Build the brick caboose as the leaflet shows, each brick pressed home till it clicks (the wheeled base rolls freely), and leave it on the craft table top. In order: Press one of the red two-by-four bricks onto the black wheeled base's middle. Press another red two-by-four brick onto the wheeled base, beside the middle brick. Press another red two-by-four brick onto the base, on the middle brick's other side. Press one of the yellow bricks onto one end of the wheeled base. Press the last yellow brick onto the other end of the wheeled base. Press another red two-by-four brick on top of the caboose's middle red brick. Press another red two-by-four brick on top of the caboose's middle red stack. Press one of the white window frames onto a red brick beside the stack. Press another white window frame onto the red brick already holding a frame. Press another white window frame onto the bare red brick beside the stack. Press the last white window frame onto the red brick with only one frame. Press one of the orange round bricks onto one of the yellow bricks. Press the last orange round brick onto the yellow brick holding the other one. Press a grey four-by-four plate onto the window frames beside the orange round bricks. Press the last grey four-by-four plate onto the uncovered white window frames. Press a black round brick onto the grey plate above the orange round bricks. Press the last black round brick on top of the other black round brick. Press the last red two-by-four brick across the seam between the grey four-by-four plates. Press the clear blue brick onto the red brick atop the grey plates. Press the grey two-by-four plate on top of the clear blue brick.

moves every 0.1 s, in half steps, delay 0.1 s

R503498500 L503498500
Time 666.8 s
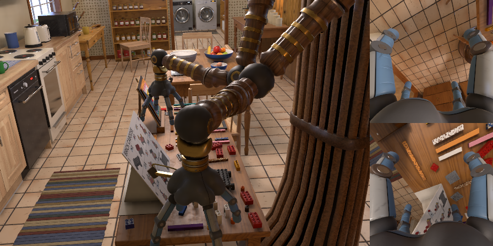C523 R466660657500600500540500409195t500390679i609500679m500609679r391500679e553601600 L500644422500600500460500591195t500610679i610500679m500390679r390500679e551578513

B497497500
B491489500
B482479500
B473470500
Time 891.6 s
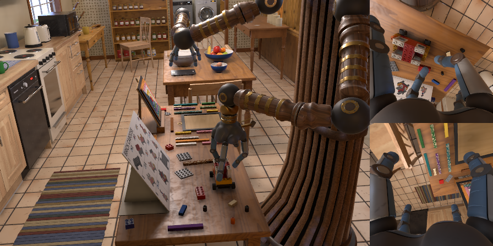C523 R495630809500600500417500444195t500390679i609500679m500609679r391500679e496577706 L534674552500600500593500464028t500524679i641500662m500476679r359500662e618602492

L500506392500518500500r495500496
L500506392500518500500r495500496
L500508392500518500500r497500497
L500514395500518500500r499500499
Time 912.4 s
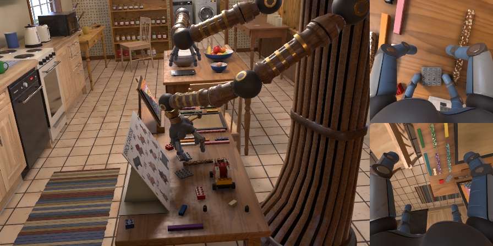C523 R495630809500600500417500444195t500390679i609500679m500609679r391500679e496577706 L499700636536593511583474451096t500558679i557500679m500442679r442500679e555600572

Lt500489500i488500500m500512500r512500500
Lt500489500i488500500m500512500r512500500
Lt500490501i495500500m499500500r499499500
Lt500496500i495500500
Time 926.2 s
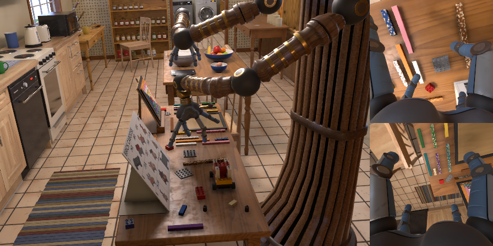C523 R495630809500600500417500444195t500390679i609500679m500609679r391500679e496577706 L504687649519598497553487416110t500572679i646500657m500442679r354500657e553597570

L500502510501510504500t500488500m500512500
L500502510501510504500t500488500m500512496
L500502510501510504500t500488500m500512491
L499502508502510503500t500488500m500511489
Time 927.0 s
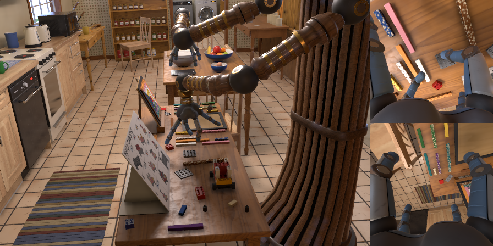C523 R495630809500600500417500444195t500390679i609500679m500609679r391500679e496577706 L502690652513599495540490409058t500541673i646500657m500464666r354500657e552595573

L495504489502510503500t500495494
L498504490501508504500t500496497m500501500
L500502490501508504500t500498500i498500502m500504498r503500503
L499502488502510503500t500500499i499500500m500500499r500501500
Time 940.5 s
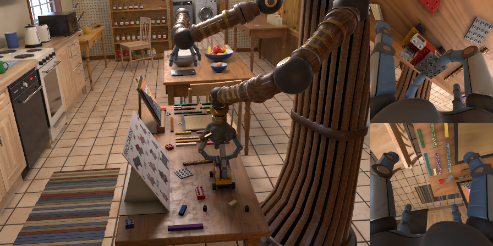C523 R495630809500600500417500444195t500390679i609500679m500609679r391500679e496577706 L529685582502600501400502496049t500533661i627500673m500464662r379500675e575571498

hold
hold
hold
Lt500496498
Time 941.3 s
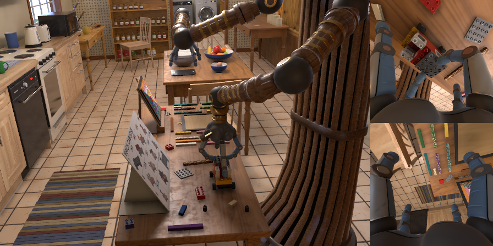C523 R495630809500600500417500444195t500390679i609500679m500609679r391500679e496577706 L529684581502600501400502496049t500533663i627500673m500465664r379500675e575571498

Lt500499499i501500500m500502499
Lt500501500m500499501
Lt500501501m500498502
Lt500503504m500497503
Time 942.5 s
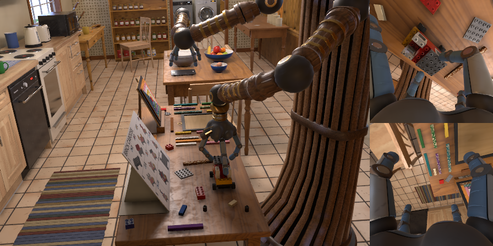C523 R495630809500600500417500444195t500390679i609500679m500609679r391500679e496577706 L529684582502600501400502496069t500545676i642500661m500456677r356500659e575571498

Li505500496
L504494499i505500496
L503484498t500499500r498500498e493486500
L502474499i501500499
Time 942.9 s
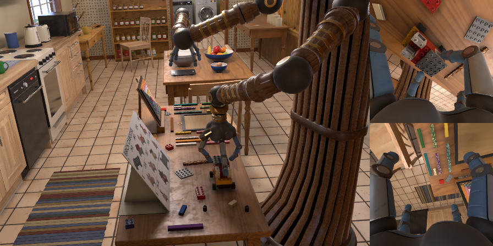C523 R495630809500600500417500444195t500390679i609500679m500609679r391500679e496577706 L529683582503600501400503496069t500544676i645500658m500456677r356500659e575569498

L502468499i501500499
L502466499
L502472499
L503484500
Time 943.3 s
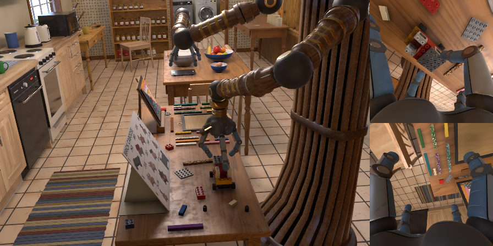C523 R495630809500600500417500444195t500390679i609500679m500609679r391500679e496577706 L529676581502600501400502496068t500544676i644500659m500456677r356500659e574565496

hold
L503498500
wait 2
Lt500501500r498500498
Lt500511505i496500503m500489504r503500503
Lt500532508i484500511m500468507r515500511
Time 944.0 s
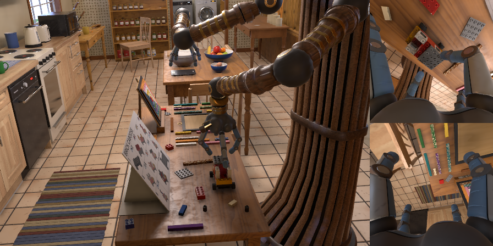C523 R495630809500600500417500444195t500390679i609500679m500609679r391500679e496577706 L529675582503600501400503496069t500545676i644500659m500456677r356500659e574565496

Lt500549505i478500514m500449504r526500516
Lt500552498i477500512m500450499r527500515
L503498498m500462495r521500509
Lt500517496i488500504r512500505
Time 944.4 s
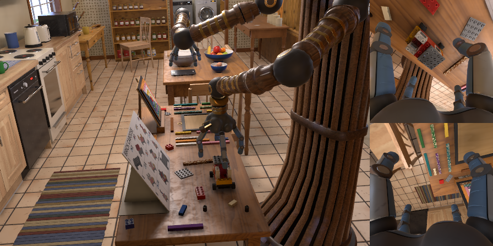C523 R495630809500600500417500444195t500390679i609500679m500609679r391500679e496577706 L529675582503600501400503496176t500599682i618500676m500404682r382500676e574565496

Lt500506498i494500502
Lr502500501
hold
L500500500t500492500i496500500m500504500r503500500
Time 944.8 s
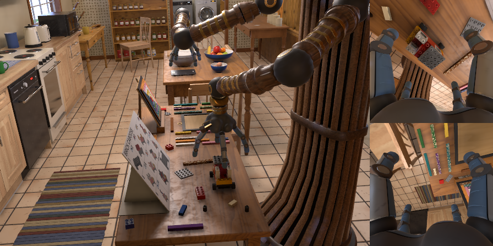C523 R495630809500600500417500444195t500390679i609500679m500609679r391500679e496577706 L529675582503600501400503496195t500610679i610500679m500390679r390500679e574565496

L497498502500496500500t500487500i490500500m500509500r509500500
L492498506499490498500t500488500i488500500m500512500r512500500
L485498510496484498500t500492500i488500500m500511500r511500500
L479498512495480496500t500495500i488500500m500511500r511500500
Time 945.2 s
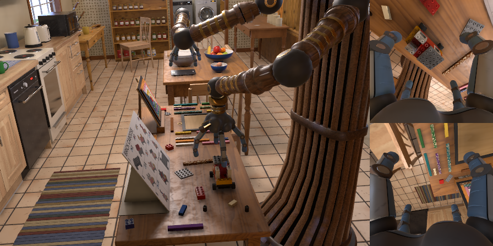C523 R495630809500600500417500444195t500390679i609500679m500609679r391500679e496577706 L528675583504600500401504490177t500597679i599500679m500401679r401500679e572566499

L474498516495478493500t500496500i488500500m500511500r511500500
L470498516495474493500t500495500i488500500m500512500r511500500
L469500515494472495500t500494500i488500500m500512500r511500500
L469502515495472493500t500493500i488500500m500512500r511500500
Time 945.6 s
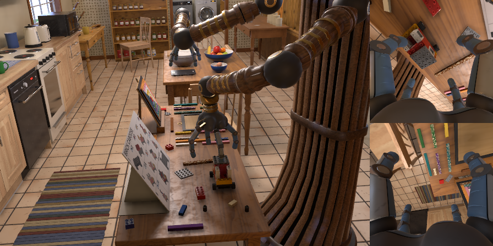C523 R495630809500600500417500444195t500390679i609500679m500609679r391500679e496577706 L521675586509600498404508472157t500591679i585500679m500414679r414500679e567569505

L469504515497474495500t500492500i488500500m500512500r511500500
L468504513497474495500t500491500i488500500m500512500r511500500
L468506510497472492500t500491500i488500500m500512500r511500500e475508537
L468504510497472492500t500491500i495500500m500511500r512500500
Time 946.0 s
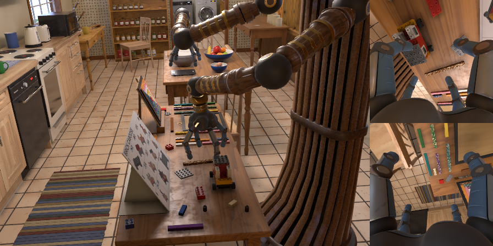C523 R495630809500600500417500444195t500390679i609500679m500609679r391500679e496577706 L514676589515599497413512452132t500581679i571500679m500429679r427500679e562571513

L468498513498474494500t500491500i495500500m500505500r505500500
L469494515498474494500t500490500i496500500m500504500r505500500
L470488516498472494500t500489500r503500500
L473488517500472493500t500498500i495500499m500506499r507500499
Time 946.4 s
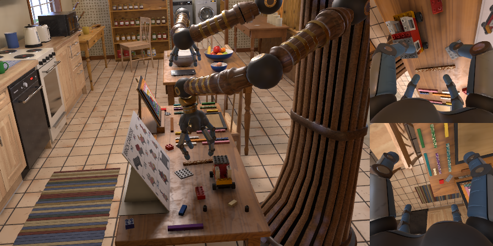C523 R495630809500600500417500444195t500390679i609500679m500609679r391500679e496577706 L507676592520598499424515437115t500571679i565500679m500436679r435500679e558573518

L474492518500472493500t500496499i490500498m500510498r511500498
L475500517500472493500t500499500i499500500m501500500r501500500
L479514515500474493500t500495500i497500500m500502500r502500500e485512538
L484524512501474494500t500498500i505500501m500494501r495500501e489514532
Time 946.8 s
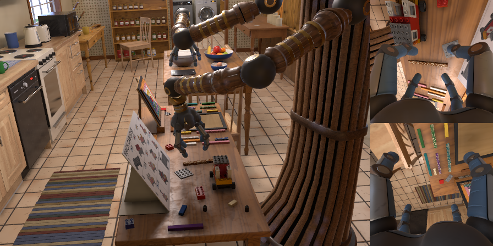C523 R495630809500600500417500444195t500390679i609500679m500609679r391500679e496577706 L500675597527596504443520420103t500564679i558500678m500442678r442500678e554575527

L490530507503472493500t500499500r496500500
L495534503503472493500
L500534500503474493500
L500528500502478496500
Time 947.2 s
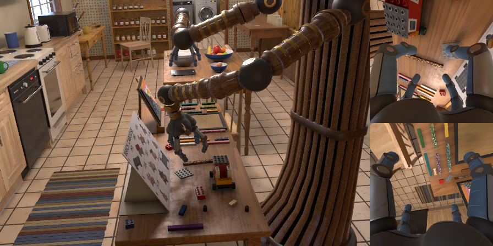C523 R495630809500600500417500444195t500390679i609500679m500609679r391500679e496577706 L498681598531594511460523412105t500562679i562500679m500438679r438500679e555579530

L502524499502482496500
L502518499500486497500
L502512499502490499500
L502504499
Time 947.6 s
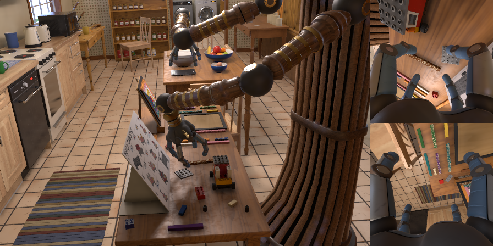C523 R495630809500600500417500444195t500390679i609500679m500609679r391500679e496577706 L498687599533593517475526407105t500562679i562500679m500438679r437500679e556584532

L503500498500498500500
hold
hold
L502500499
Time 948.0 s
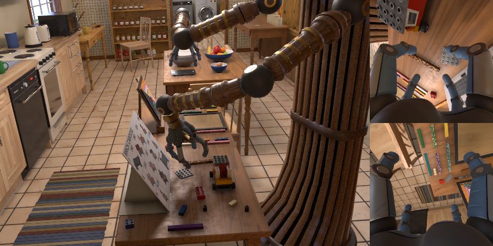C523 R495630809500600500417500444195t500390679i609500679m500609679r391500679e496577706 L498688599533593518476526406105t500562679i562500679m500438679r437500679e557585532

L502504499
L503512500
L504520499
L504526499
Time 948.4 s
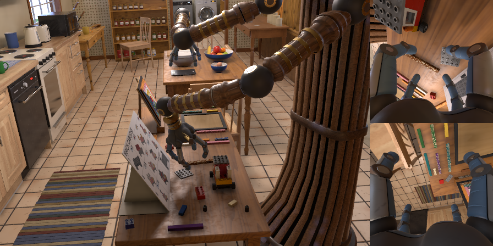C523 R495630809500600500417500444195t500390679i609500679m500609679r391500679e496577706 L498691599533593518476526406105t500562679i562500679m500438679r437500679e557586534

L503532500e497512524
L503534500e497510524
L502528499
L504520499
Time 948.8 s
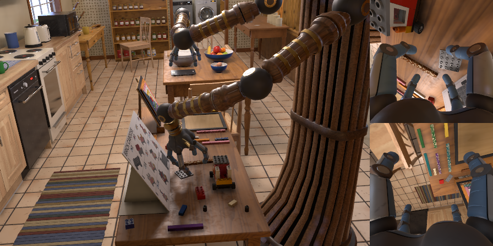C523 R495630809500600500417500444195t500390679i609500679m500609679r391500679e496577706 L498698599533593518476526406105t500562679i562500679m500438679r437500679e557589537

L504514499
L503508498
L502502499
Lt500498500i498500500m500503500r502500500
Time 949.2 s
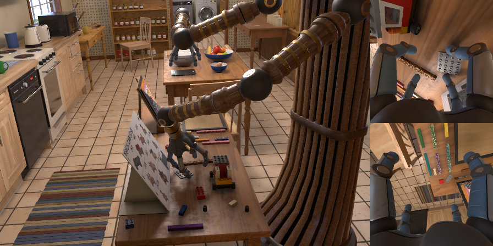C523 R495630809500600500417500444195t500390679i609500679m500609679r391500679e496577706 L498700599533593517476526406105t500562679i562500679m500438679r438500679e557590538

Lt500492500i492500500m500508500r508500500
Lt500488500i488500500m500512500r512500500
Lt500488500i488500500m500512500r512500500
Lt500488500i488500500m500512500r511500500
Lt500496500i488500500m500512500r511501500
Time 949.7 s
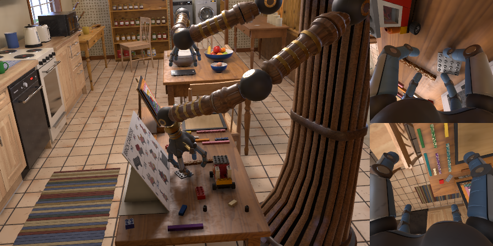C523 R495630809500600500417500444195t500390679i609500679m500609679r391500679e496577706 L498700599533593517476526406081t500550679i550500679m500449679r448499679e557590538

Lt500499499i499500499m500501499r502502499
Lt500498498i498500498m500502498r506503497
Lt500493497i496500497m500505497r510503496
Li493500498r511502497
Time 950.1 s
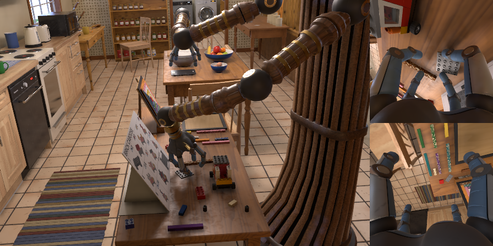C523 R495630809500600500417500444195t500390679i609500679m500609679r391500679e496577706 L498700599533593517476526406073t500548678i544500677m500456677r451498678e557590538

hold
L503494500
L503488500i499500500
L503482498
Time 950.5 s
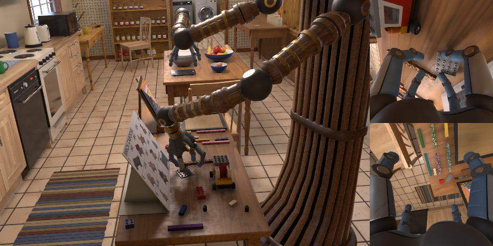C523 R495630809500600500417500444195t500390679i609500679m500609679r391500679e496577706 L498700599533593517476526406067t500548678i538500676m500461676r453495678e557590538

L503476498
L503468500
L503462500
L503460498e495480489
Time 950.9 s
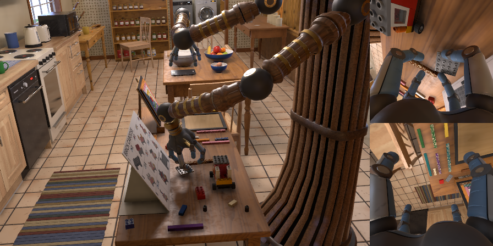C523 R495630809500600500417500444195t500390679i609500679m500609679r391500679e496577706 L498694599533593517476526406067t500548678i538500676m500461676r454494678e557587535

L502464499e494480492
L502474499e494488499
L503484500502500499500e497494502
L502490499
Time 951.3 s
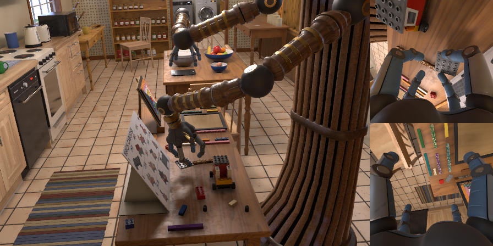C523 R495630809500600500417500444195t500390679i609500679m500609679r391500679e496577706 L498688599533593518476526406067t500548678i538500676m500461676r454494678e556584532

hold
hold
hold
L507488507
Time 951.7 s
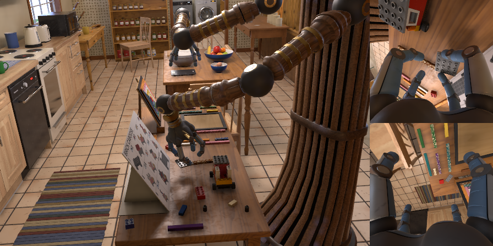C523 R495630809500600500417500444195t500390679i609500679m500609679r391500679e496577706 L498687599533593518476527407067t500548678i538500676m500461676r454494678e556584532

L514480520498498501500
L523484536
L531492551499498498500
L538498568499498498500
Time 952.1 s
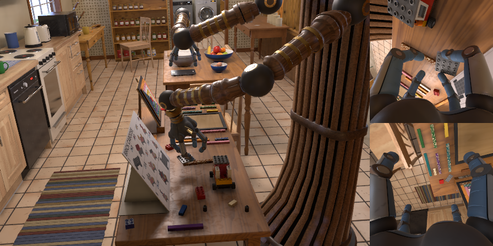C523 R495630809500600500417500444195t500390679i609500679m500609679r391500679e496577706 L502684606533593518478526406067t500548678i538500676m500461676r454494678e556584532

L544502579497496500500e489506532
L546504583497496500500e486506536
L545504581497498500500e487510544
L545504581497498500500e489512544
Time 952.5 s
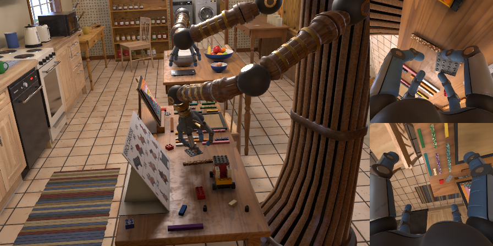C523 R495630809500600500417500444195t500390679i609500679m500609679r391500679e496577706 L511685624533593516480523405067t500548678i538500676m500461676r454494678e554586539

L544506579500496500500e491514546
L541520572500496500500
L534532559
L522538538498498501500
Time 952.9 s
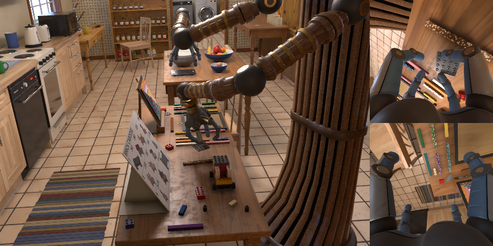C523 R495630809500600500417500444195t500390679i609500679m500609679r391500679e496577706 L518689639533593515482522404067t500548678i538500676m500461676r454494678e553588546

L511538519
L506528508
L504518499
hold
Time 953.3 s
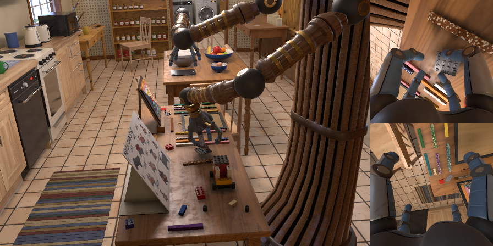C523 R495630809500600500417500444195t500390679i609500679m500609679r391500679e496577706 L520696643533593515483521404067t500548678i538500676m500461676r454494678e554593552

hold
hold
hold
L501502502
L501508502499500498500
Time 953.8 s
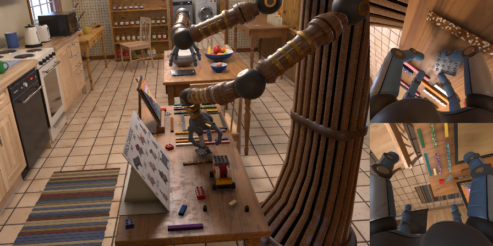C523 R495630809500600500417500444195t500390679i609500679m500609679r391500679e496577706 L520697643532593515483521404067t500548678i538500676m500461676r454494678e554593552

L503510500
L502510499
L502508499e495498511
L502506499
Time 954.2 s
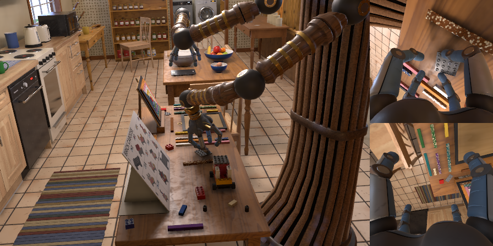C523 R495630809500600500417500444195t500390679i609500679m500609679r391500679e496577706 L520699643533593515483521404067t500548678i538500676m500461676r454494678e554594554

L502504499
L503504498
L503502498
Li501500500r507504498
